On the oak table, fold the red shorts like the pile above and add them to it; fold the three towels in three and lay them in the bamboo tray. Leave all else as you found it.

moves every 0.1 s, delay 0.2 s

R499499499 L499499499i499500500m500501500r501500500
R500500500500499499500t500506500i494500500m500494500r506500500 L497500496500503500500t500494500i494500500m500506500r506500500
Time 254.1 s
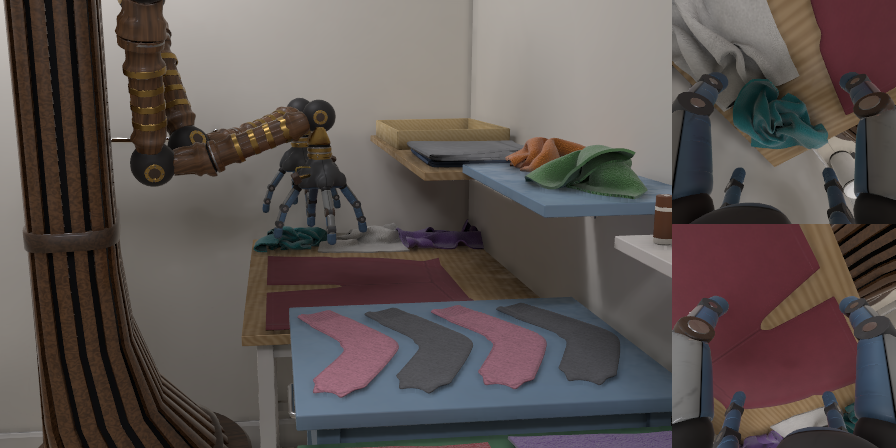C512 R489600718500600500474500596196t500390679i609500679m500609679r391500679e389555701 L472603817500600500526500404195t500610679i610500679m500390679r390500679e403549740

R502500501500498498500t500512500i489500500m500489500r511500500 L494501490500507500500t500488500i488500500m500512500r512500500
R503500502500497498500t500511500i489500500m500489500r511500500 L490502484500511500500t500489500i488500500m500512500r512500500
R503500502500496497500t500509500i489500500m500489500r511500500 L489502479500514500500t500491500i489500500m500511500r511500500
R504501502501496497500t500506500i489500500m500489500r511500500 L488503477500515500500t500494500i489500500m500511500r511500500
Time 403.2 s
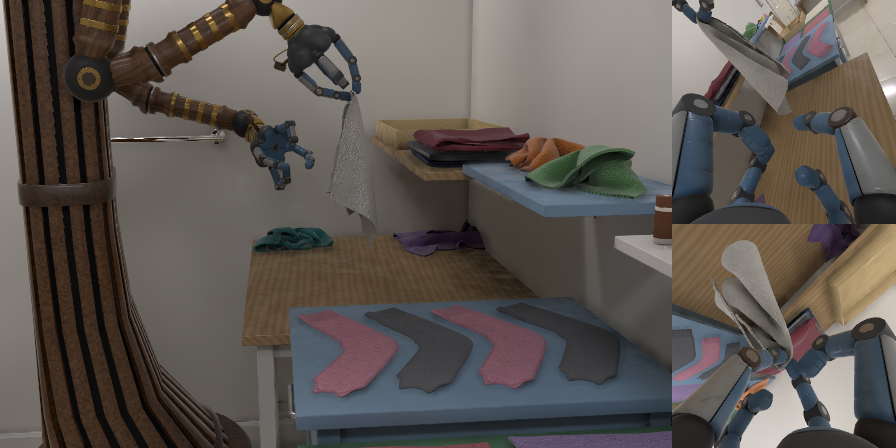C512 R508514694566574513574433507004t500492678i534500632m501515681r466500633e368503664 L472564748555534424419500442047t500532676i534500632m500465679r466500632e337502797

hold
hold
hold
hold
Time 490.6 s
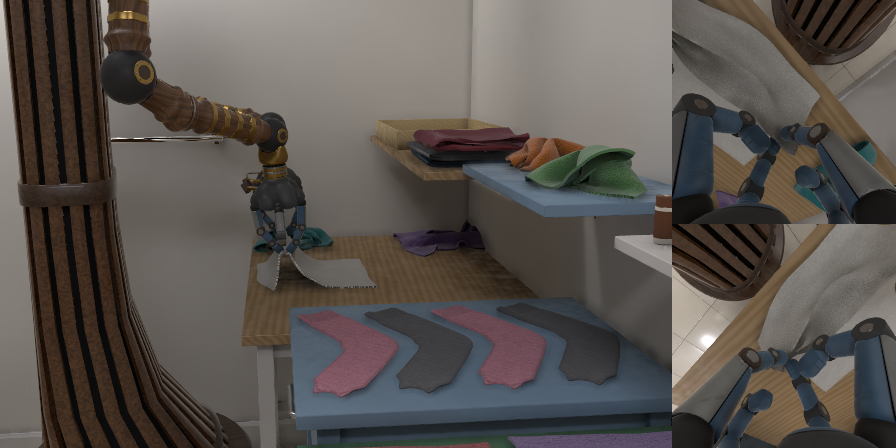C512 R467607711508599508599491510004t500493677i534500632m501516681r466500633e397503630 L462607764510599494401509491003t500507677i534500632m501484681r466500632e358507793

R516466506500501496500e503500500 L516467506501500496500
R515467507500500495500e502500501 L515467506501500496500
R515468508500500495500e502501503 L515467507500499495500
R514468507500500496500 L514468507500499495500
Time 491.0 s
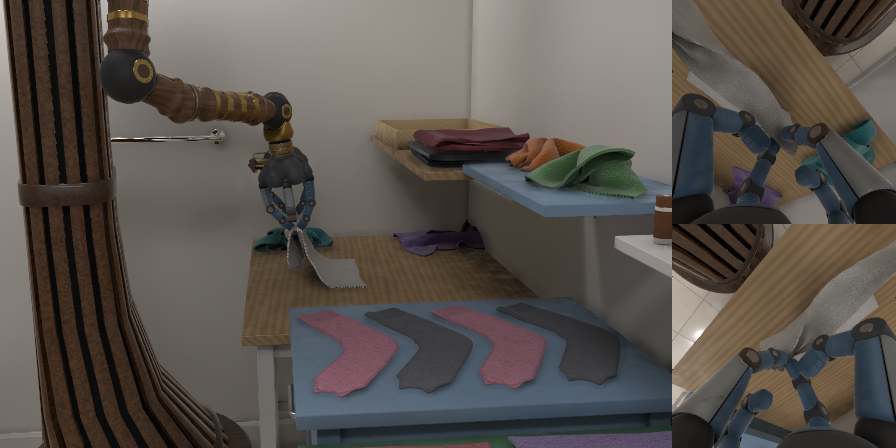C512 R474592714514599508598485509004t500493677i534500632m501517681r466500633e398503630 L469592766516599494402515491003t500507677i534500632m501484681r466500632e358507793

R513469507500500496500 L513469507501500496500
R513469508500500496500 L513469508501500496500
R513469508500500496500 L513469508501500496500
R513469509500500496500 L513469508501500496500
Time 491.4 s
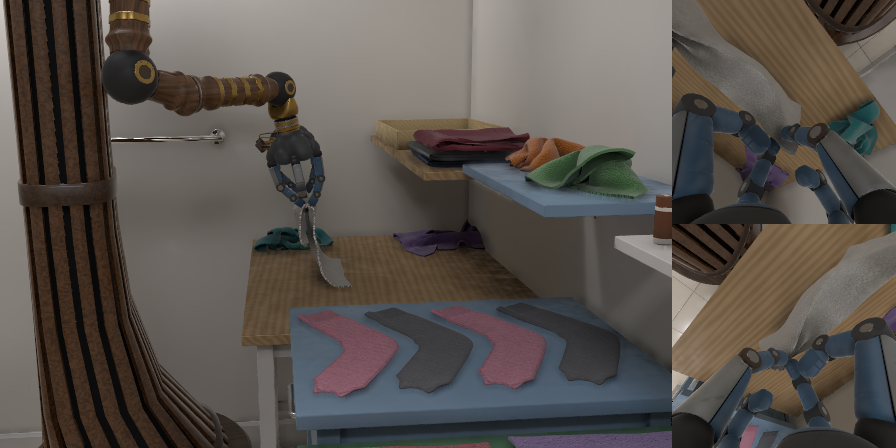C512 R481578717520598509597479509004t500494677i534500632m501517681r466500633e398504632 L476578769522597495403522490003t500507677i534500632m501484681r466500632e358507793

R513469509500500496500 L513469509500500496500
R513469509500500496500e506503510 L513469509500500496500
R513469510501500496500 L513469509501500496500
R512469510501500495500 L513469510501500496500
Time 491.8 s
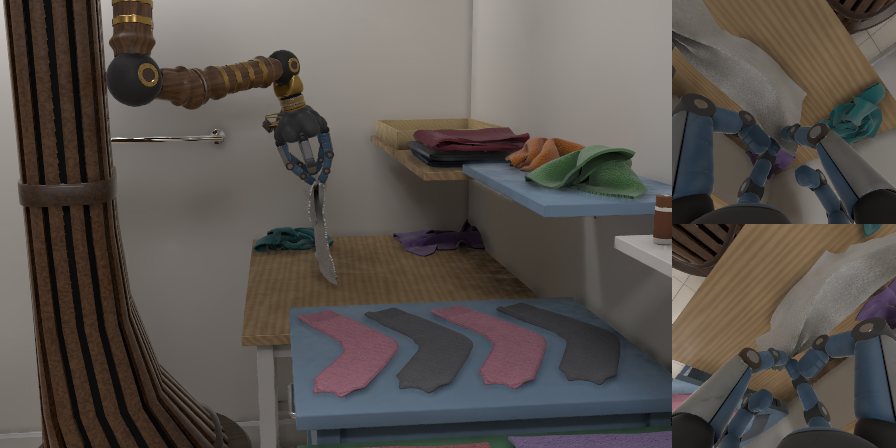C512 R486566721525596509596474509004t500494677i534500632m501517681r466500633e399505636 L481566773527596495404527491003t500507677i534500632m501484681r466500632e359507792

R512469510500500495500 L512469510501500497500
R511469511500500496500 L511469510500500496500
R511470511500500496500 L511470511500500496500
R510471511500500496500 L510471511501500496500
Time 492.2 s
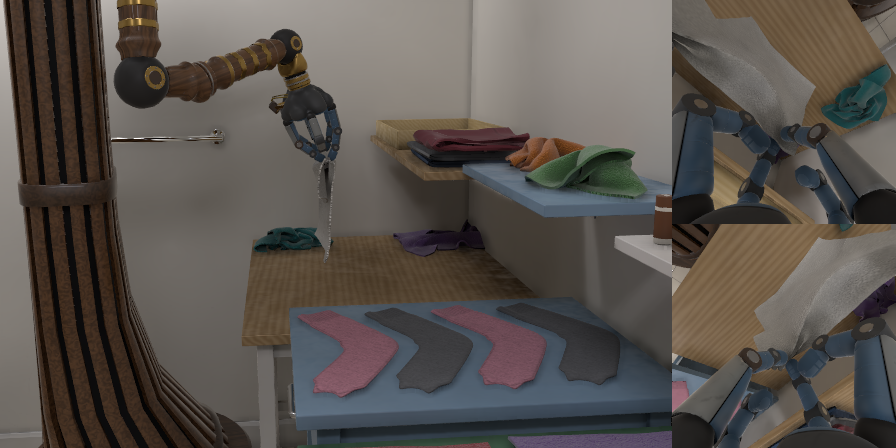C512 R493551726532594510594467509003t500494677i534500632m501517681r466500633e402506643 L488551778533594496406533491003t500507677i534500632m501484681r466500632e363508789

R510470512500500495500 L509470511501500496500
R509469512500501495500 L509469513501499495500
R509468514500500495500 L509468514501499495500
R509467516500500495500 L509467516501500495500
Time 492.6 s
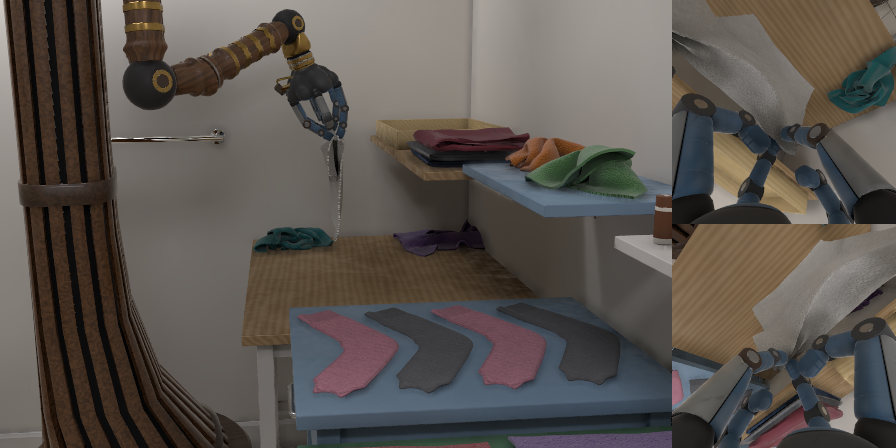C512 R498540730537592511592462509003t500494677i534500632m500517681r466500633e403507650 L493540782538592496408538491003t500507676i534500632m501484681r466500632e366508787

R509465518501500495500 L510465517501500495500
R509464520501500494500 L510464519501500495500
R509465520500500494500 L509464520501500494500
R508465520500500494500 L508465521501500494500
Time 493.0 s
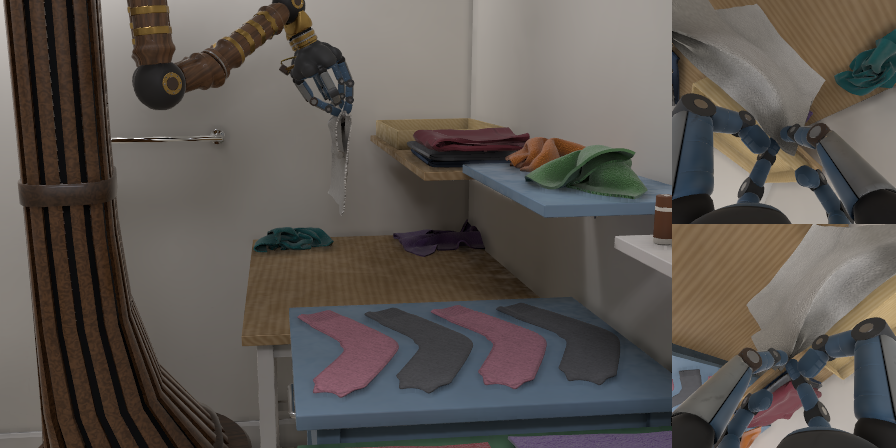C512 R503523739544589512589455509003t500494677i534500632m500517681r466500633e406508665 L498523791546589497411546492003t500506676i534500632m501484681r466500632e373508784

R507466520500501494500 L507466519500500495500
R506468519501501494500 L507469518500500495500
R506471517501500495500 L506472517501499495500
R505476514500500496500 L505476514501499496500
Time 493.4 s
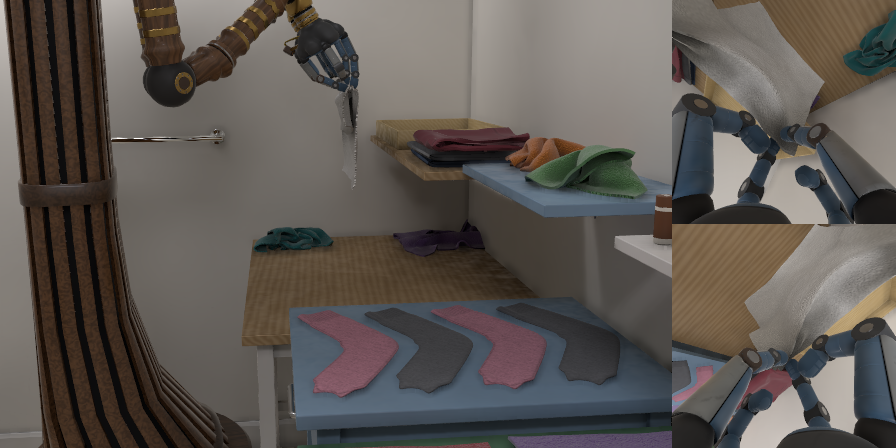C512 R507508748552585512585447508003t500494677i534500632m500517681r466500633e409507679 L502508800553585497415553492003t500506676i534500632m501484681r466500632e381507781

R504480511500500496500e501495523 L504479511501500497500e517497492
R502486507 L503485508501500497500e514498492
R500491505500500498500 L501491503e509499495
R500495501 L499495501e505499498
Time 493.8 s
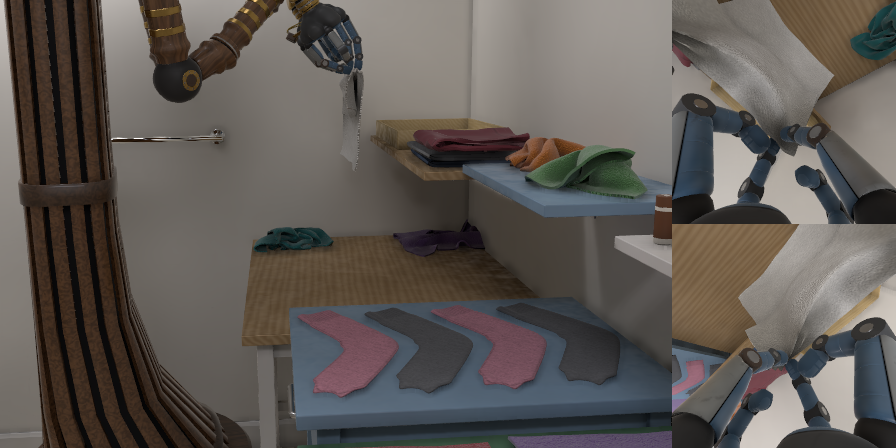C512 R509499753555582512582444508003t500494677i534500632m500516681r466500633e410505688 L505499805557582498418557492003t500506676i534500632m501484681r466500632e388507778

hold
hold
L499500499
hold
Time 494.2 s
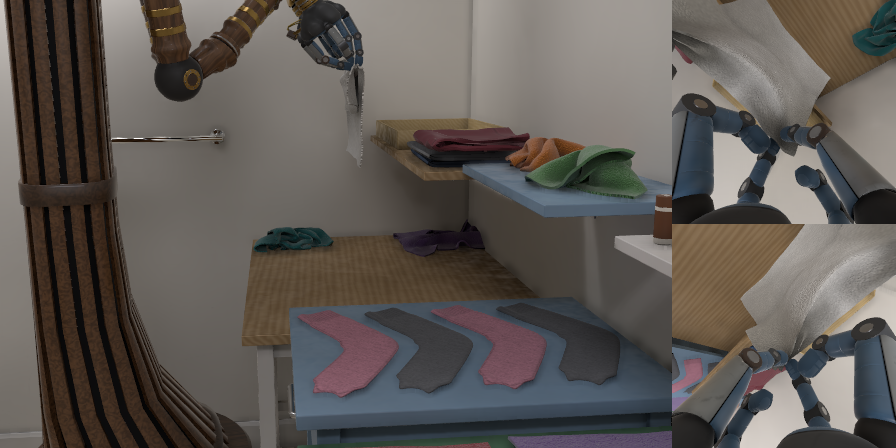C512 R510498754556582512582443508003t500494677i534500632m500516681r466500633e410505689 L505498806558582498418557492003t500506676i534500632m501484681r466500632e389506778

hold
R499499498 L499499498
hold
hold
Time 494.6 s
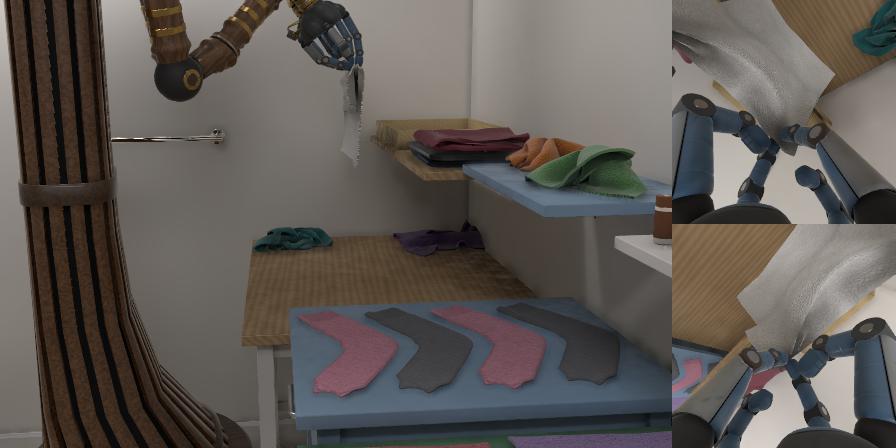C512 R510498754556582512582443508003t500494677i534500632m500516681r466500633e410505689 L505498806558582498418557492003t500506676i534500632m501484681r466500632e389506778

hold
hold
hold
hold
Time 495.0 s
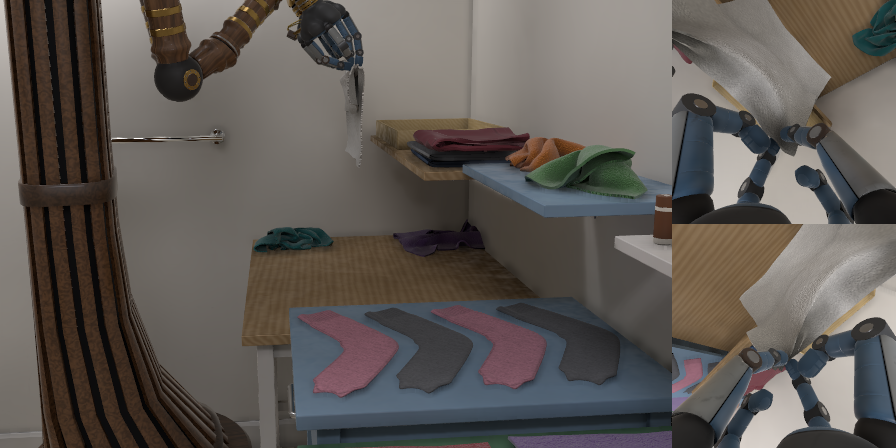C512 R510498754556582512582443508003t500494677i534500632m500516681r466500633e410505689 L505498806558582498418557492003t500506676i534500632m501484681r466500632e389506778

hold
hold
hold
hold
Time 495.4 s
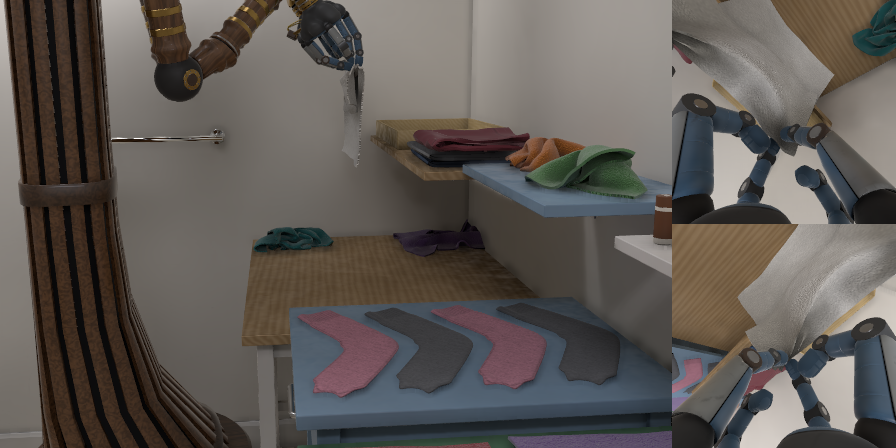C512 R510498754556582512582443508003t500494677i534500632m500516681r466500633e410505689 L505498806558582498418557492003t500506676i534500632m501484681r466500632e389506778

hold
hold
hold
R499498499 L499498499
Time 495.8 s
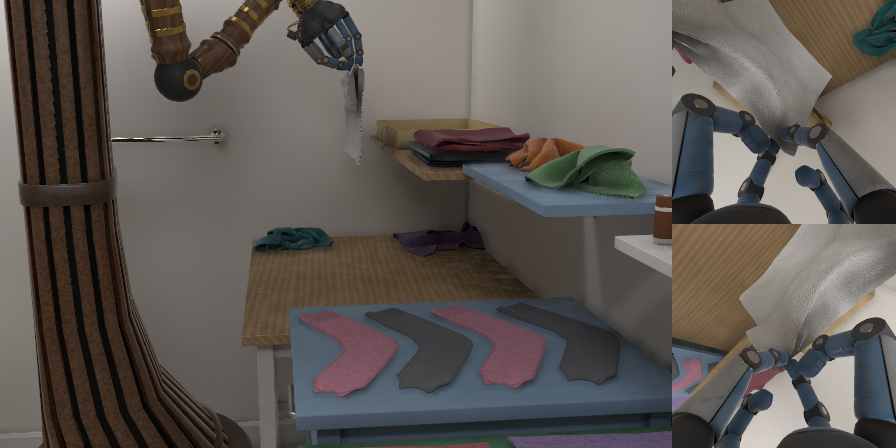C512 R510498754556582512582443508003t500494677i534500632m500516681r466500633e410505689 L505498806558582498418557492003t500506676i534500632m501484681r466500632e389506778

R500495500501500499500 L499495500500500499500
R501491502 L500490502500500498500
R502485505500500498500 L502484505500500497500
R503480508500500496500 L503479507501500497500
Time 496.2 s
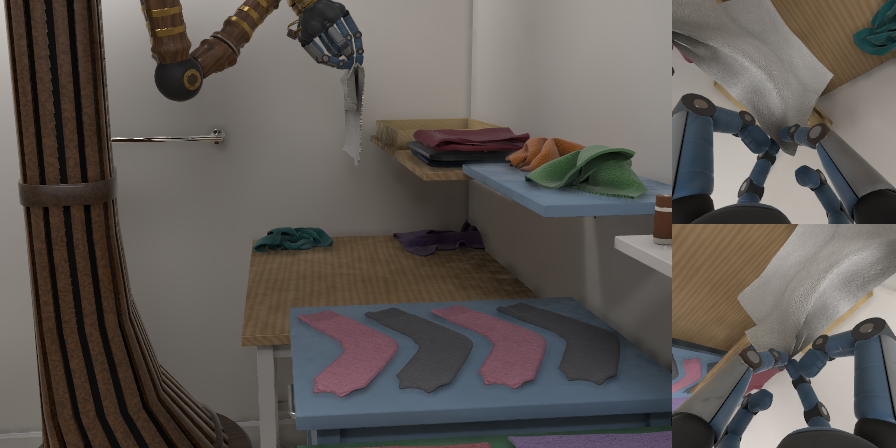C512 R510496754557581513581442508003t500494677i534500632m500516681r466500633e410505690 L505497807559581498419558492003t500506676i534500632m501484681r466500632e390506777

R505476509500500495500 L505476509501500496500
R506474510501500495500 L506475510501500496500
R507476509501500496500 L507476510501500496500
R508478509500500496500 L508477509501499495500
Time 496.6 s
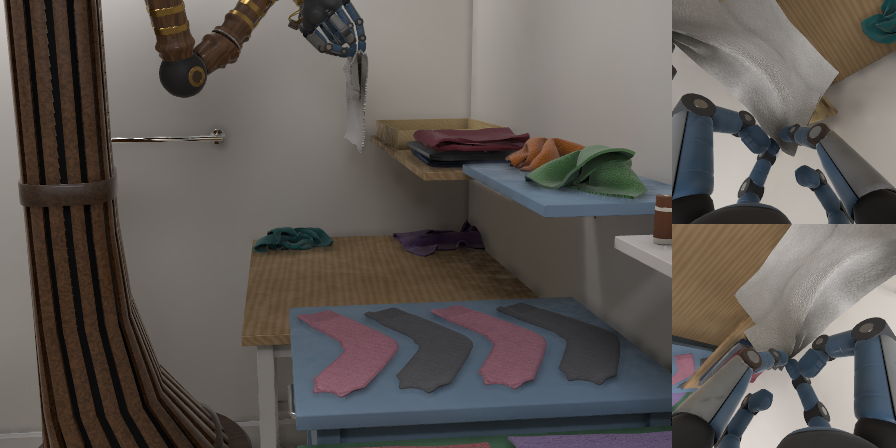C512 R512488758561578513578438508003t500494676i534500632m500516681r466500633e411503696 L507488810562578499422562493003t500506676i534500632m501484681r466500632e395505776

R510480509500500495500m500486493 L510479508500499495500
R511481509501500495500 L512481509500500496500
R514482509501500495500 L514482509501500496500
R517483509501500495500m500487493 L517483508501500495500
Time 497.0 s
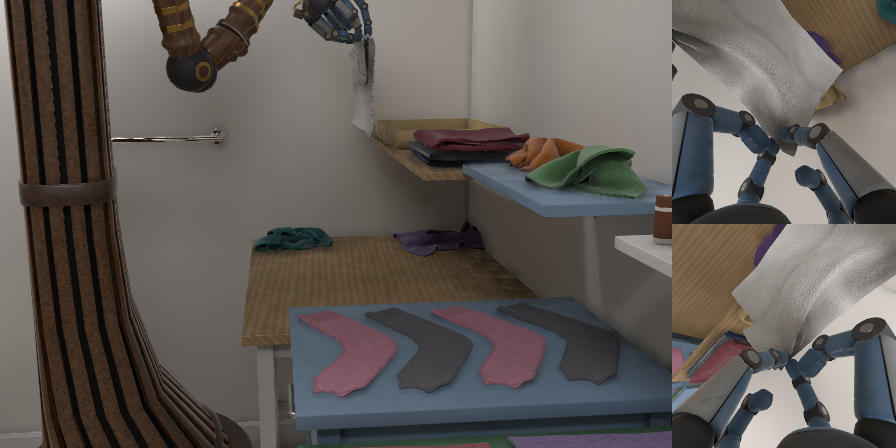C512 R518478763566574513574433508002t500494676i534500632m500516681r466500633e414499706 L513478816568574499427567492003t500506676i534500632m501484681r466500632e407501774

R519487508501500496500 L519487507501500496500
R519491507501500496500 L519491506501500496500
R519494504 L518494505e515493495
R518496502500500497500 L518496503500499497500
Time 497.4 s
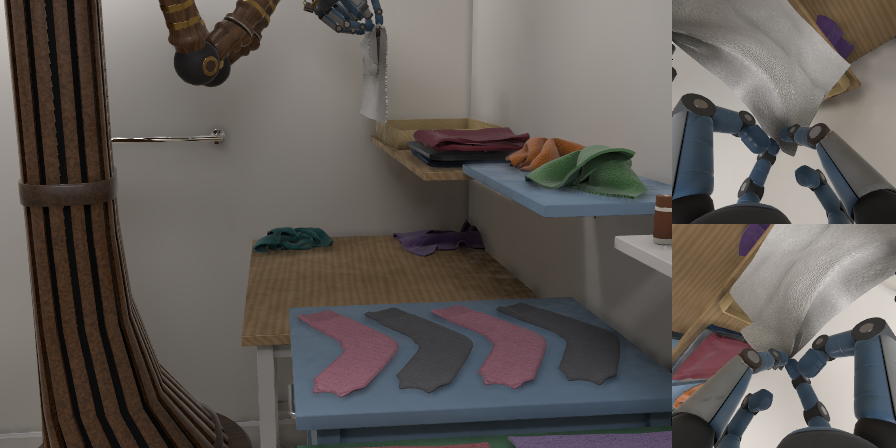C512 R526472768570570514570428507002t500494676i534500632m501516681r466500633e417496712 L521472820572570499430572493003t500506676i534500632m500484681r466500632e415498773

R518498501500500497500e505495508 L519497501501499497500
R518499502501500498500 L519498502
R519498502501500498500 L519498502500500498500
R520500501 L519499501
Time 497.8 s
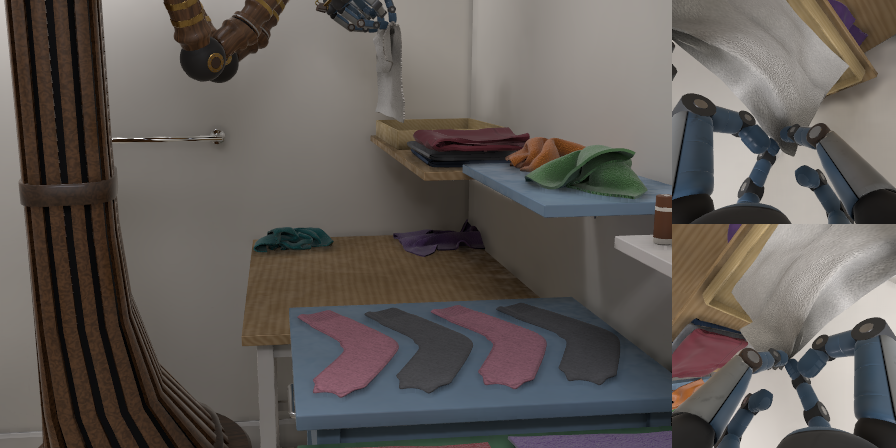C512 R534471769572568514568427507002t500494676i534500632m501516681r466500633e419494715 L529471821574568500433574493003t500506676i534500632m500484681r466500632e419496771

R520502501 L520501501
R520503500 L520504501
R520508500 L520507500
R520510500 L519510499
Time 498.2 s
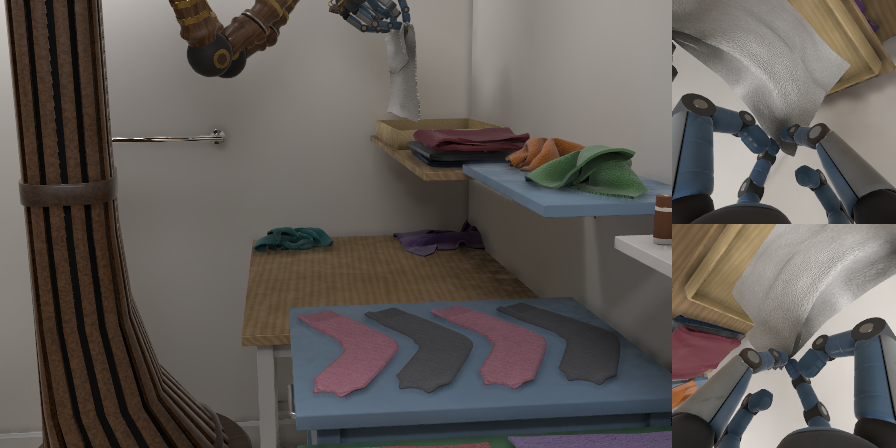C512 R545472771573567513567426507002t500494676i534500632m501516681r466500633e424491719 L540473823574567499433574493003t500506676i534500632m500484681r466500632e426492771

R518511500 L518511500
R517512500 L517511500
R515512500 L516511500
R514512500 L514512500
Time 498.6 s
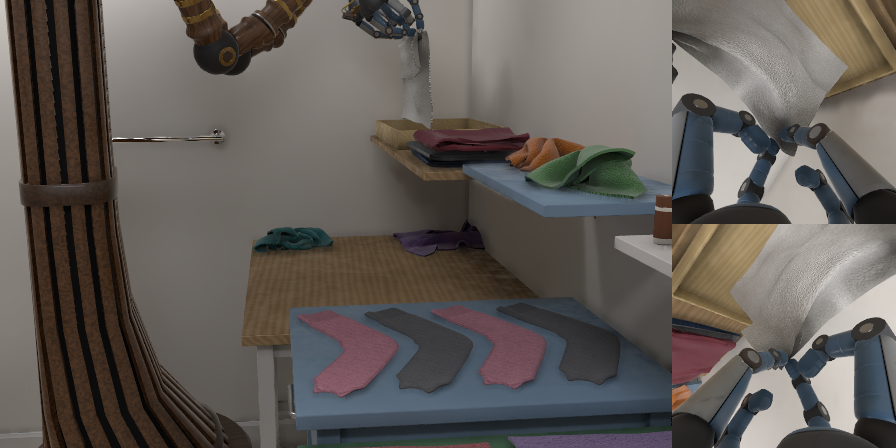C512 R554478771573567513567426507002t500494676i534500632m501516681r466500633e427490719 L549478823574567499433574493003t500506676i534500632m500484681r466500632e428491771

R513511500 L513512500e505496498
R512512499 L512512500e505496497
R511512500 L511511500
R511512500 L511511500
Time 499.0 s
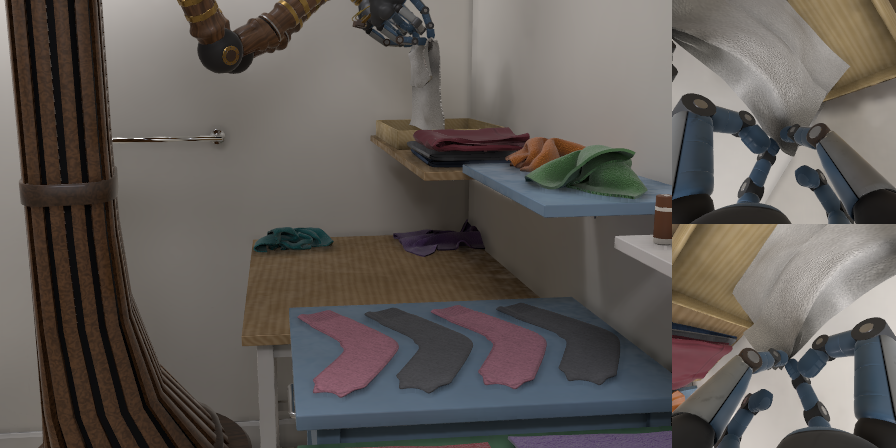C512 R560483772573567513567426507002t500494676i534500632m501516681r466500633e429489719 L555484824574567499433574493003t500506676i534500632m500484681r466500632e430489771

R512511500 L512511499
R512511500 L512511500
R511511500 L511511500
R511511500 L511511500
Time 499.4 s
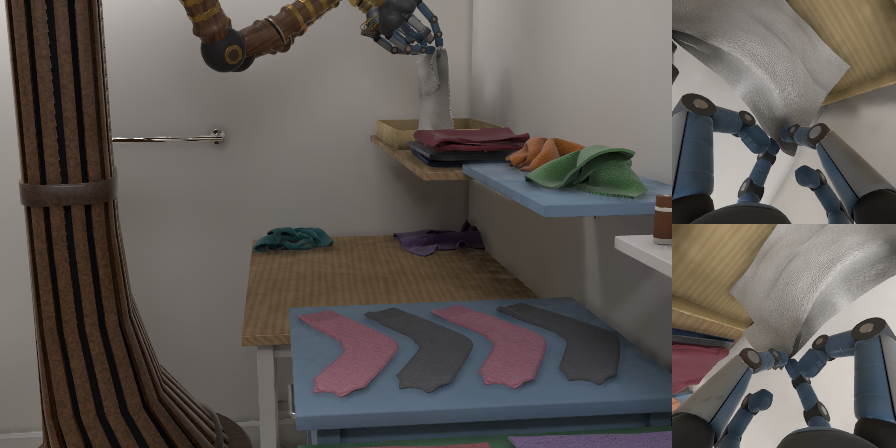C512 R566489773573567513567426507002t500494676i534500632m501516681r466500633e432488718 L561489824574567500433574493003t500506676i534500632m500484681r466500632e431488771

R511511499 L511511500
R511511499 L511511500
R511512499e506496504 L511511499
R512512500e506495504 L512512499
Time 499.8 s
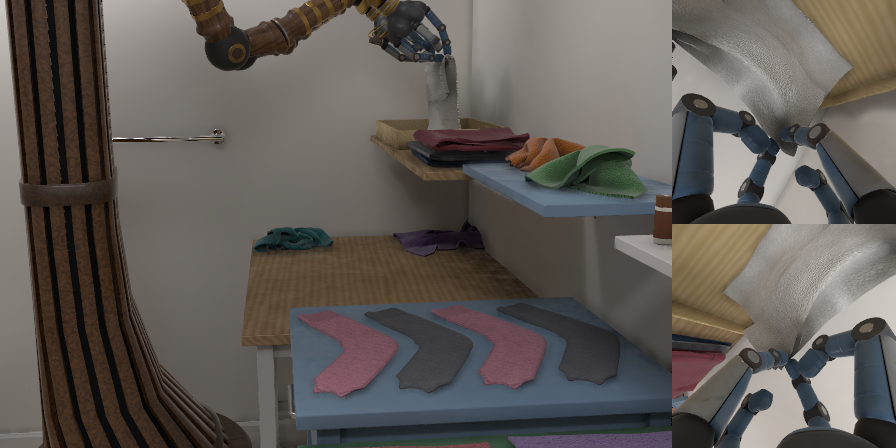C512 R572495773573567514567426507002t500494676i534500632m501515681r466500633e434488719 L567495825574567500433574493003t500506676i534500632m501484681r466500632e433487772

R512513500e508495502 L513513500501500499500
R513513500500500499500e509495501 L513512500
R513513500e509496501 L512513500
R512513500501499499500e509496502 L512513500500499499500
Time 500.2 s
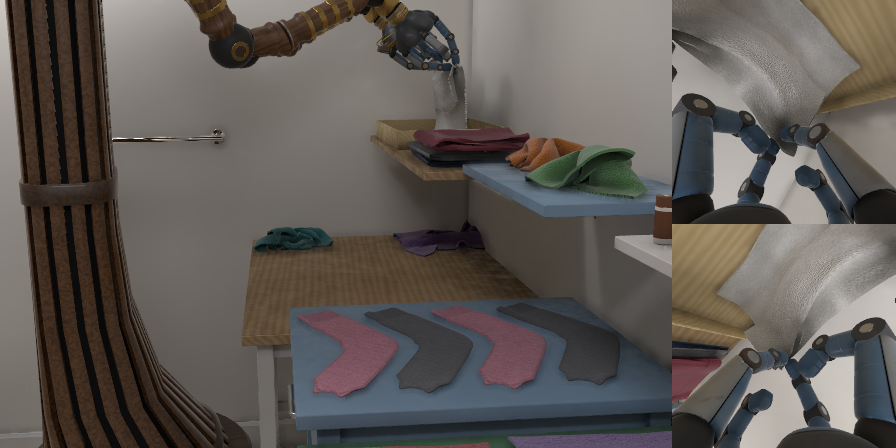C512 R578501774573567513567426507002t500494676i534500632m501515681r466500633e436486719 L573501826575566500434575494003t500506676i534500632m500484681r466500632e435486772

R512513500501499499500 L512512500
R512512499500500498500 L512511500500500499500
R511511499 L511511500
R510511500 L510512500501500499500
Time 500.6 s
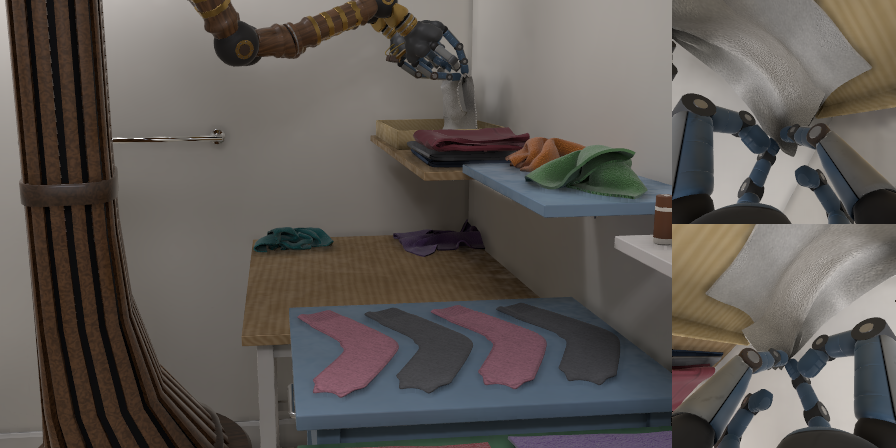C512 R584507774574566514565425507002t500494676i534500632m501515681r466500633e439485720 L579507826575566500434575493003t500506676i534500632m501484681r466500632e438484774

R510511500501500499500 L510511500501500498500
R511511500 L510510499
R510510500 L510510499
R509510500500500499500 L510510500
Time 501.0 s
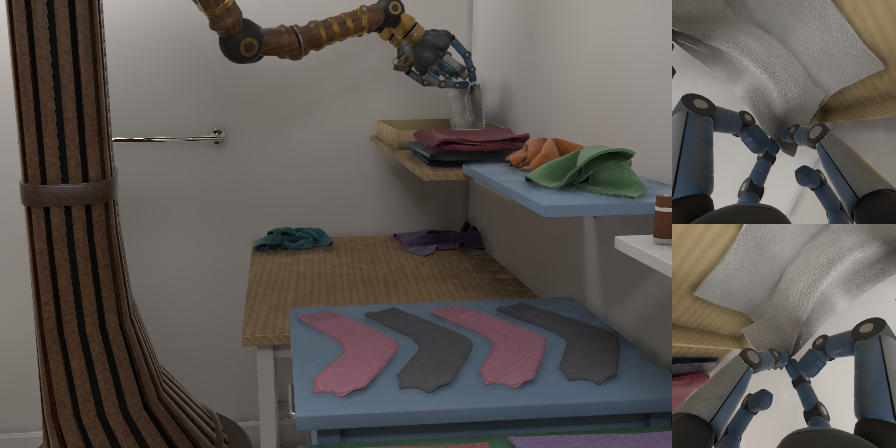C512 R589512775575565514565424506002t500494676i534500632m501515681r466500633e442483720 L584512827576565500436576494003t500506676i534500632m500484681r466500632e440483775

R508509499 L508509501500499499500
R507508499 L507508500
R506508499 L506507499
R506508499 L506506499
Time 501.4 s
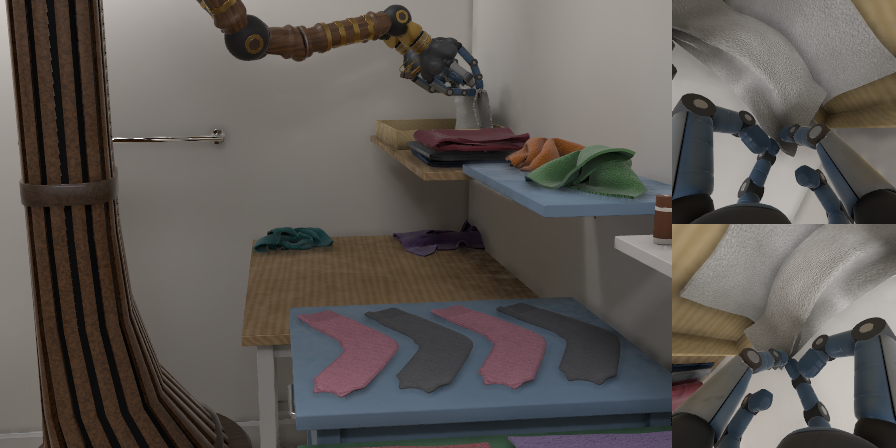C512 R594517775575564514564423506001t500494676i534500632m501515681r466500633e446481720 L589517827577564500436577493003t500506676i534500632m501484681r466500632e442480776

R505506499 L504506499
R503503499 L502504499
L500501499
R499499499 L499499499
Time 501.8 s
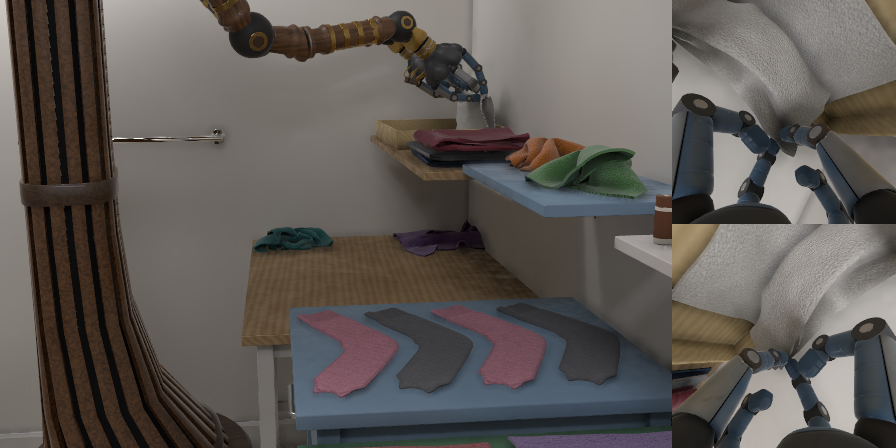C512 R596520775575564514564423506001t500494676i534500632m501515681r466500633e448480720 L591520827577564501436577493003t500506676i534500632m501484681r466500632e444479777

hold
hold
hold
hold
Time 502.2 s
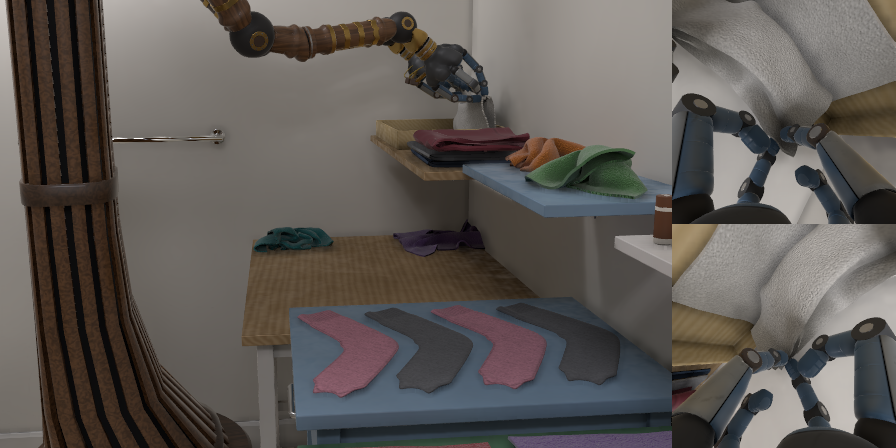C512 R596520776575564514564423506001t500494676i534500632m501515681r466500633e448480720 L591520827577564501436577493003t500506676i534500632m501484681r466500632e444479777

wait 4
R496500498 L497501498
R494502498500499501500 L494503498500501501500
R492505498500499502500 L491505498500501502500
R490506498500500502500 L489506498500500502500e501499499
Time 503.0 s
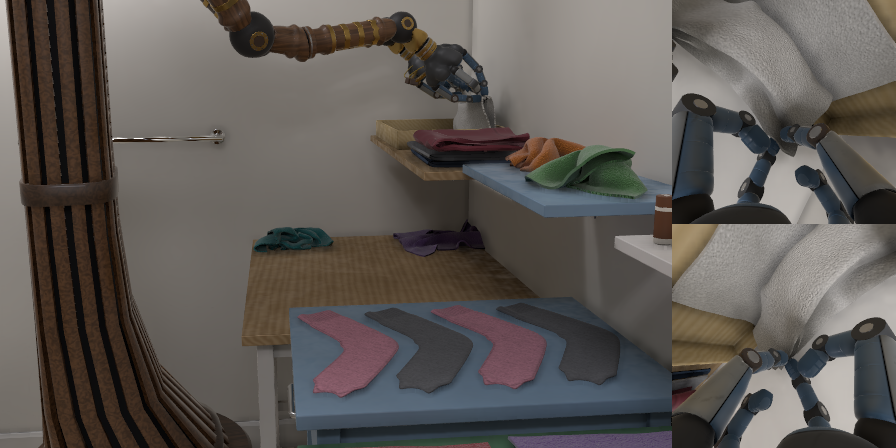C512 R596521775575564514564423506001t500494676i534500632m501515681r466500633e448480720 L591521827577564501436577493003t500506676i534500632m501484681r466500632e444479777

R488508498500500503500 L488507498500500503500
R487508497500500503500 L488507498500500503500
R487509496500501503500 L488508497499500503500
R487509497500500503500 L487509497499500503500
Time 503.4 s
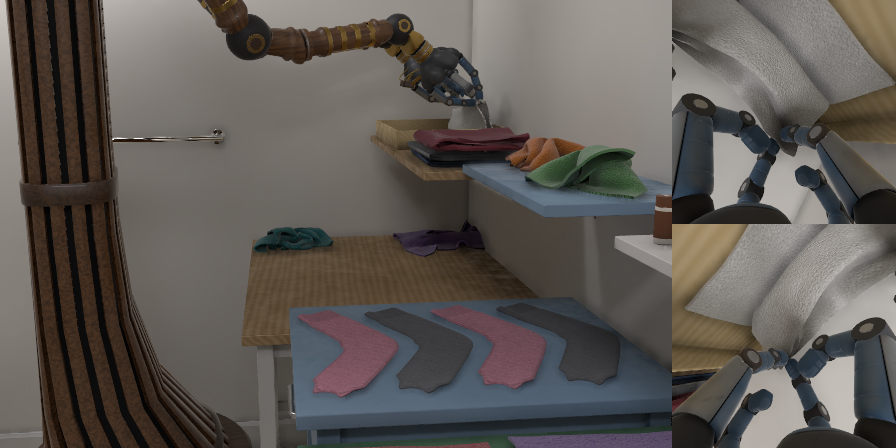C512 R592524775573567514567426507001t500494677i534500632m501515681r466500633e445482719 L586524827574567500433574494003t500506676i534500632m500484681r466500632e441481776

R486510498499500504500 L486510497500500504500
R485511497499500504500 L485510497500500504500
R485510497500500504500 L485509498500500504500
R485509496500500504500 L484510498500500504500
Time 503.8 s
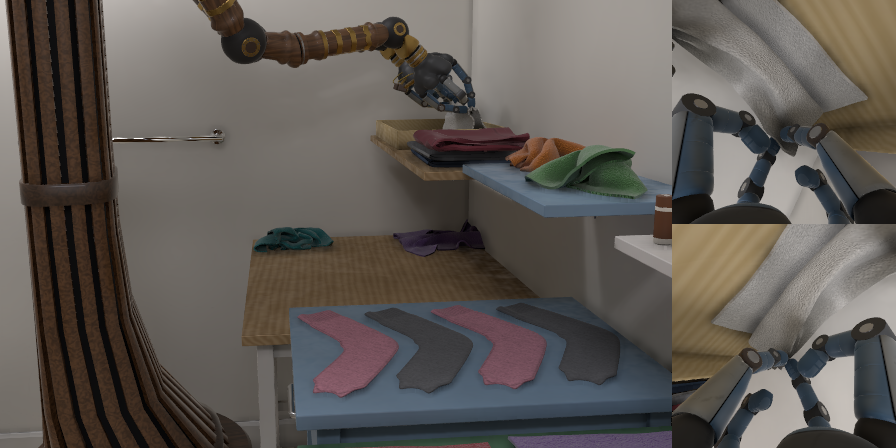C512 R586529775569571514571430507001t500494677i534500632m501515681r466500633e442485718 L581529826570571499429570493003t500506676i534500632m501484681r466500632e438484776

R486509497499500505500 L486509498499500504500
R486510497499500505500 L486509498499500505500
R487509498500500505500 L487509498500500505500
R487509497500500505500 L487509497500500505500
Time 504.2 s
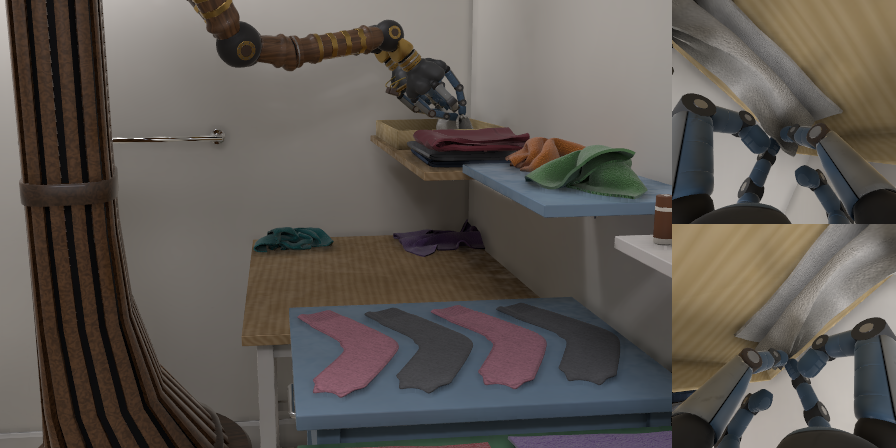C512 R580534774564575513575435508001t500494677i534500632m501515681r466500633e440486717 L575534826566575499425566493003t500506676i534500632m501484681r466500632e436486776

R488507497499500505500 L487508498499500505500
R488507497499500505500 L488507498499500505500
R489506498500500504500 L489506498500500504500
R489506497500500504500 L489506498500500504500
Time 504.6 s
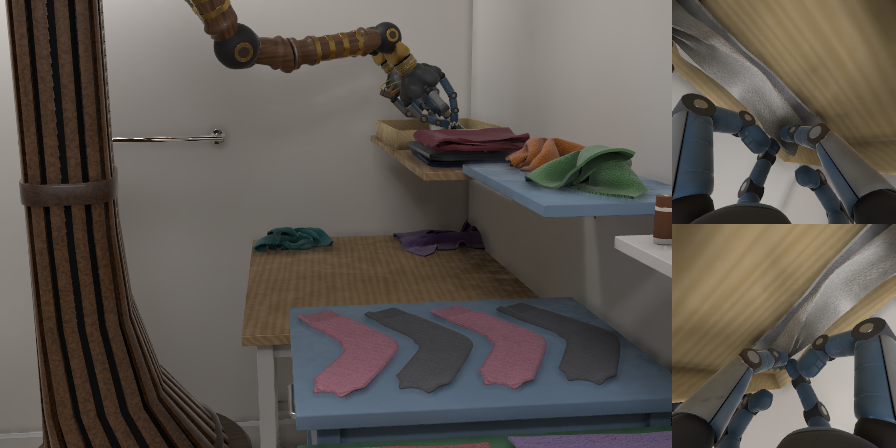C512 R574538773559580513580440508001t500494677i534500632m501515681r466500633e439487716 L569538825560580498420560492003t500506676i534500632m501484681r466500632e434487776

R489506497500500504500 L489506498500500504500
R490506497499500504500 L490505498500500504500
R492504498499500503500 L492504498
R494502498500500502500 L494502499500500502500
